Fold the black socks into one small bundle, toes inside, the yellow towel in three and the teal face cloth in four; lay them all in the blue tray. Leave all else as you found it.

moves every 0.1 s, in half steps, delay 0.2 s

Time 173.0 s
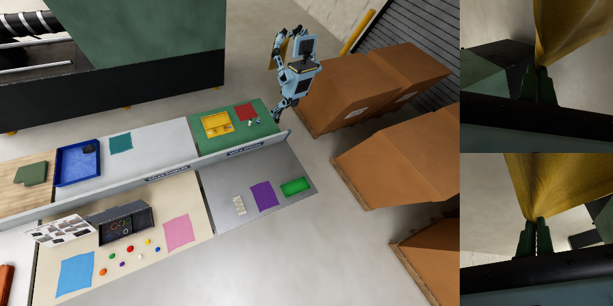C564 R739818906474579556405489471004e815816848 L682819879474579556509560420005e671809784

B541501540
B545501544
B549501548
B553501553
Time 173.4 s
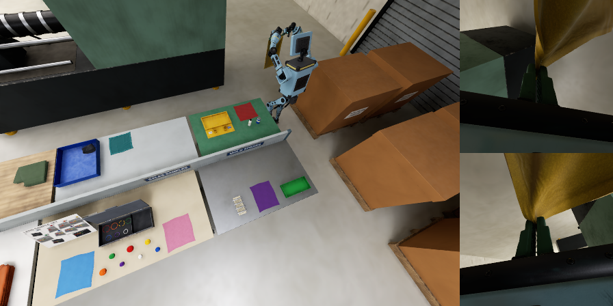C564 R713818917468579553409489461004e796816866 L659818884468579553517560422005e660808787

B556502556
B560502559
B563502562
B566503565
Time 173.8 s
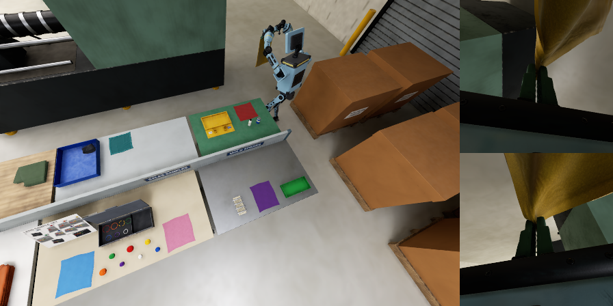C564 R674817927460579547416489446004e765816890 L626818885460579547530560426005e643808790

B568503567
B570503568
B571503570
B572503571
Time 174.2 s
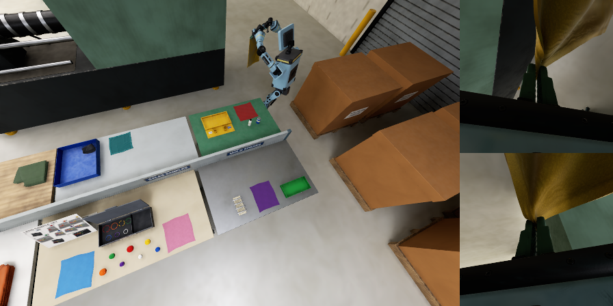C564 R625818930451579538429489431004e722816912 L586818880451579538544560433005e622808791

B573503572
B574504573
B574504573
B574503573
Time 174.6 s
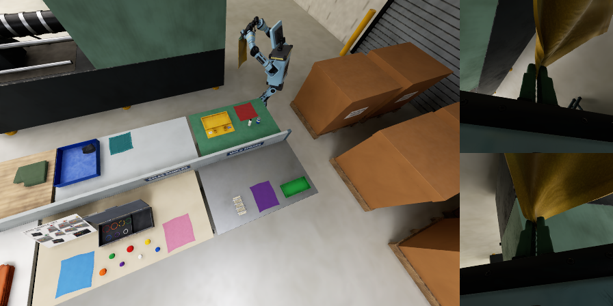C564 R571818923444579526445489417004e670816926 L544818866444579527558560444005e599808786

B573503572
B572503571
B570503569
B568503567
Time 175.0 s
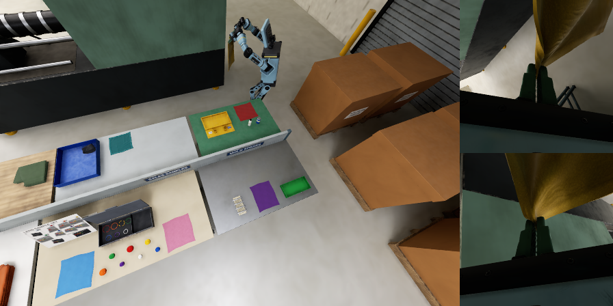C564 R519818904440579513465489407004e615816928 L505819842440579514569560458005e577808776

B567503566
B564502563
B561502560
B558502557
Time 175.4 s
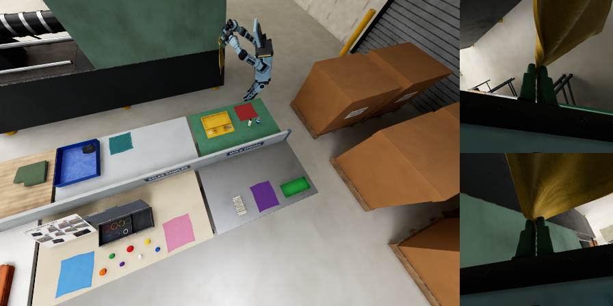C564 R476818876439579501485489402004e565816920 L475818813438579501576560473005e558808763

B555502554
B551501551
B547501547
B543501542
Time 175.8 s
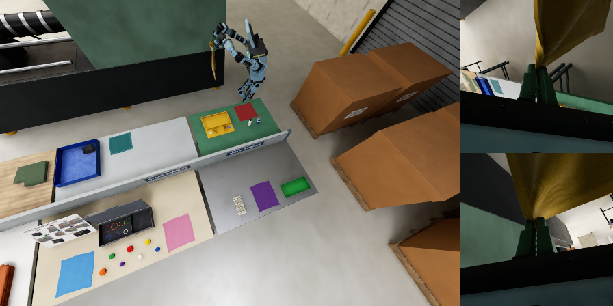C564 R448818850439579492500489401004e524816904 L457819787439579492579560485005e545808749

B538500537
B533500533
B529500529
B524500524
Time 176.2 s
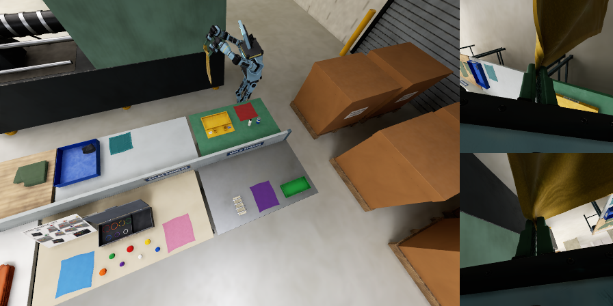C564 R426818822441579483514489402004e496816888 L444819761441579483580559497005e537808737

B519500518
B514500513
B508500508
B503500504
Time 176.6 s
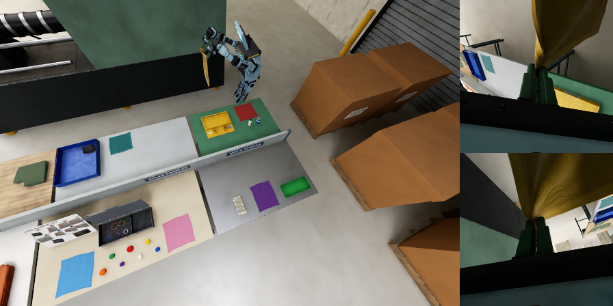C564 R417818808442579479521489403004e481816877 L439819748442579479580559502005e534808730

B503500501
B506500500
B511500499
B517500500
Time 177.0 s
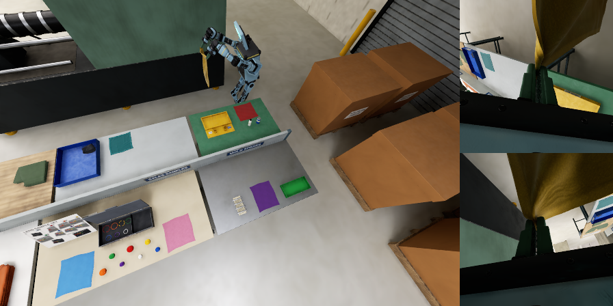C564 R416817805442579478522489403004e477816875 L439818746442579478580560503005e533808728

B522500500
B526499500
B530499500
B535500500
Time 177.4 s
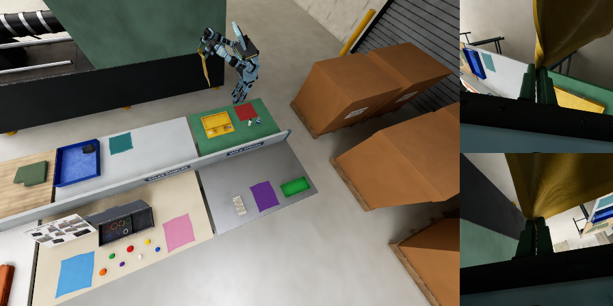C564 R408818803442579478522489403004e471816873 L431819743442579478580560503005e526808726

B539500500
B543500500
B546500500
L498500500 B550500500
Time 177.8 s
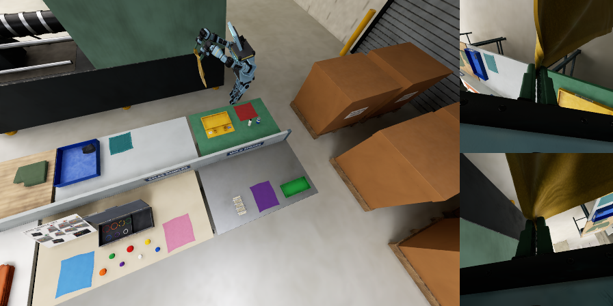C564 R394817797442579478522489403004e457816868 L416818738442579478580560503005e512808721

B554500500
B557500500
B560499500
B562499500
